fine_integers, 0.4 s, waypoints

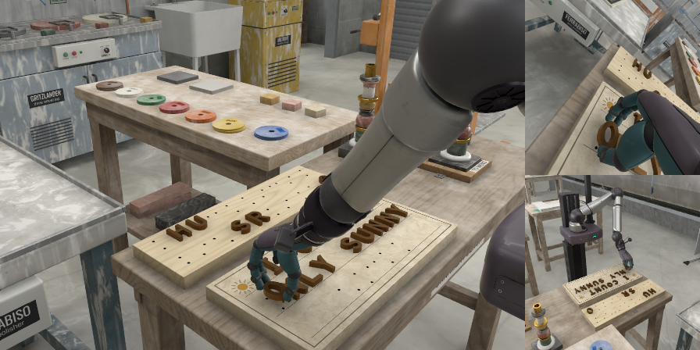R 440 217 65, 0 0 -100, 100 9 0, 38, tips 15 19 124, 24 71 125, 6 72 126, -10 42 56, -22 42 51. Base. Camera -52 713 601, 66 -62 -43, -68 -73 1
44037,21686,6505,-21200,-23184,-50,3788,1521,1890,12431,2414,7122,12541,599,7235,12556,-1044,4195,5601,-2194,4159,5078,0,0,0

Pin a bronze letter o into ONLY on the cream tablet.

44079,21665,6226,-21102,-23269,-10,2295,1610,3071,12236,2350,6589,12419,598,6700,12371,-1067,4218,5585,-2117,4071,5150,-8,6,0
